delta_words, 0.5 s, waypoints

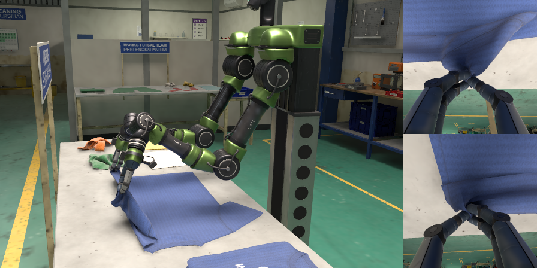R -386 561 1655, -31 94 -12, 36 0 -93, 0, tips 0 -9 145, 12 4 146, -12 3 147. L -265 504 1253, -32 95 -6, 18 0 -98, 0, tips 0 5 145, 12 -8 145, -12 -7 148. Base. Camera 1441, 0 23 97, 100 -1 0

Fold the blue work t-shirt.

R left 25 down 10 near 9 tipaway 1 ccw 1 tipright 3t500526485i500480490m500479488 L left 40 down 20 near 15 cw 3 tipright 3t500476485i500514493m500522488 B500500500
